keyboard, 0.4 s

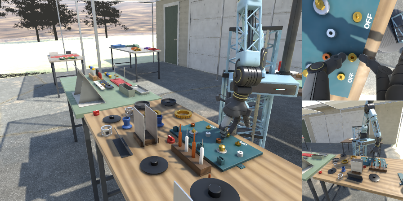R 345 463 850, -13 98 16, 76 0 65, 34, tips 0 -30 176, 30 125 157, 0 27 178, -30 124 157. Base. Camera 1362, -1 33 94, 100 3 0

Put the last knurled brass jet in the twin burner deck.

> d1 s1 i10 j9 index 0 1 -1
